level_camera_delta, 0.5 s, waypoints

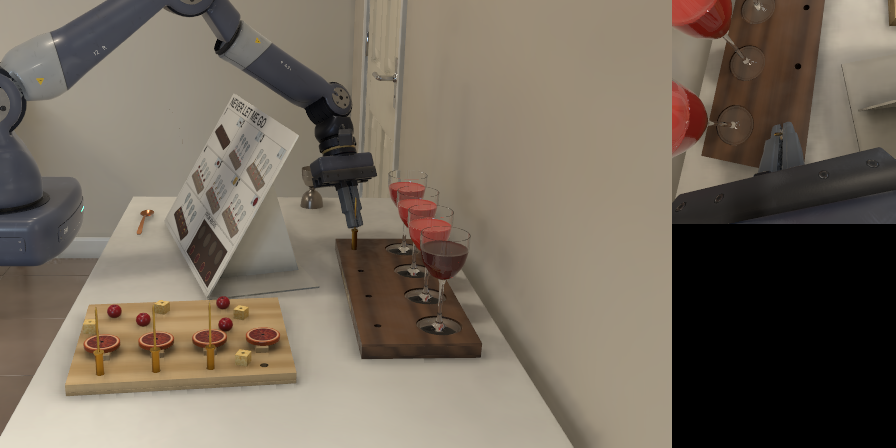R 47 451 1414, 24 87 -43, -88 1 -47, 2. Base. Camera 1348, 1 31 95, 100 -3 0

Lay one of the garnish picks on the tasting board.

R500512500500500500498 B500500500
